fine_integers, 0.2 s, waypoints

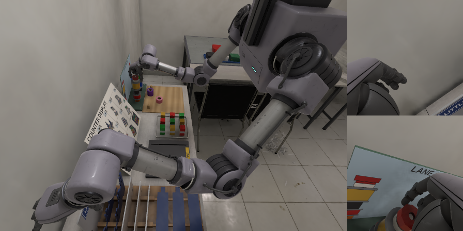R 578 -382 1033, 0 0 -100, 79 -61 0, 44, tips 14 8 124, 25 91 125, 5 43 74, -11 40 65, -27 38 59. L 615 441 1146, 0 -2 -100, -100 1 0, 96, tips 15 12 123, 26 -105 124, 5 -106 125, -16 -106 122, -40 -102 103. Base. Camera 397 611 1633, -6 -73 -68, -100 2 7
57841,-38237,103270,28192,13807,-37,4362,1437,843,12396,2451,9083,12523,500,4328,7385,-1135,4040,6530,-2706,3769,5923,61509,44085,114591,22019,-22202,307,9600,1504,1199,12309,2592,-10546,12443,500,-10623,12529,-1612,-10634,12168,-3973,-10204,10317,0,0,0

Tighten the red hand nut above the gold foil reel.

58757,-40354,103370,26883,16212,104,4277,1447,841,12398,2451,8683,12523,500,4391,7334,-1136,4028,6614,-2724,3713,5871,61523,44112,114616,22025,-22203,300,9600,1500,1195,12309,2592,-10541,12444,500,-10617,12530,-1612,-10634,12168,-3972,-10201,10319,-16,12,3
